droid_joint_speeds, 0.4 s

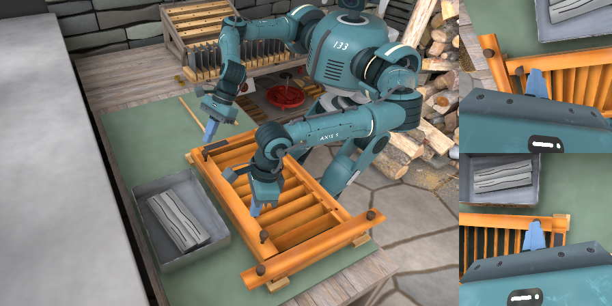R joints 98 3 -96 70 -105 69 -124, 598 68 948, 48 14 -87, 27 -96 0, 0. L joints 107 41 -114 57 107 -79 -7, 611 372 945, 13 -2 -99, -34 -94 -3, 0. Torso joints 323. Base. Camera 883 771 1544, -34 -67 -66, -89 46 0

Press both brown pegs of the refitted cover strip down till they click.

[0.00, 0.00, 0.00, 0.00, 0.00, 0.00, 0.00, 1.00, 0.07, 0.08, -0.14, -0.05, 0.03, 0.10, 0.61, 1.00, 0.000, 0.000, 0.000, 0.000]
